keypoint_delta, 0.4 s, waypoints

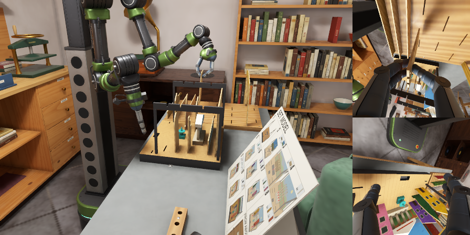R -143 403 1015, 11 83 55, -18 -53 83, 126, tips 0 -75 145, 12 74 146, -12 74 146. L 139 321 1396, -29 89 -35, 94 20 -26, 0, tips 0 7 144, 12 -7 146, -12 -8 146. Base. Camera 529, 0 38 93, 100 0 0

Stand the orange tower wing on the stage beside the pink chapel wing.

R500500500i500500500m500500500 L491497497496499501496499501t500476485i500521488m500521489 B500500500
